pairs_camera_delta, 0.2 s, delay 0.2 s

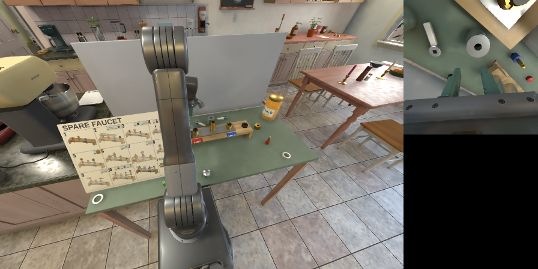R -87 -115 862, -14 62 77, -55 60 -58, 34. Base. Head -14 46. Camera 662, 0 -70 -72

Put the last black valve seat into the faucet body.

position x=-21 y=-26 z=+48 rotation rx=+4.0 ry=+14.9 rz=+20.2 | base forward=+0 left=+0 turn_left=+0.0
